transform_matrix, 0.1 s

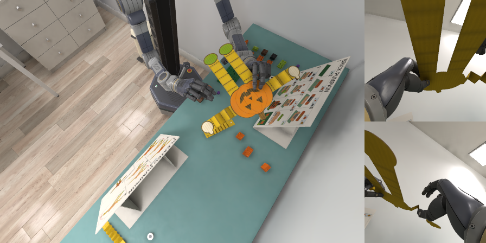R 650 -129 328, 87 47 -14, 22 -13 97, 42, tips 15 18 125, 24 75 126, 7 75 125, -10 40 66, -21 39 60. L 703 40 336, 88 -47 -10, -13 -4 -99, 0, tips 14 -41 124, 25 -50 125, 5 -53 125, -9 -41 58, -20 -38 54. Base. Camera 910 -362 920, -35 14 -93, 47 88 -4
right matrix: -0.435 0.222 0.873 0.650 0.873 -0.133 0.469 -0.129 0.220 0.966 -0.136 0.328; gripper: 0.042; thumb: 0.015 0.018 0.125; index: 0.024 0.075 0.126; middle: 0.007 0.075 0.125; ring: -0.010 0.040 0.066; little: -0.021 0.039 0.060
left matrix: -0.463 -0.134 0.876 0.703 -0.881 -0.041 -0.472 0.040 0.099 -0.990 -0.099 0.336; gripper: 0.000; thumb: 0.014 -0.041 0.124; index: 0.025 -0.050 0.125; middle: 0.005 -0.053 0.125; ring: -0.009 -0.041 0.058; little: -0.020 -0.038 0.054
base: 0.000 0.000 0.000

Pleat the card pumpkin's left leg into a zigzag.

right matrix: -0.549 0.221 0.806 0.644 0.808 -0.108 0.579 -0.107 0.215 0.969 -0.119 0.337
left matrix: -0.463 -0.134 0.876 0.703 -0.881 -0.041 -0.472 0.040 0.099 -0.990 -0.098 0.336; thumb: 0.020 -0.073 0.108; index: 0.018 -0.033 0.117; middle: 0.005 -0.038 0.116; ring: -0.010 -0.041 0.057; little: -0.019 -0.039 0.054
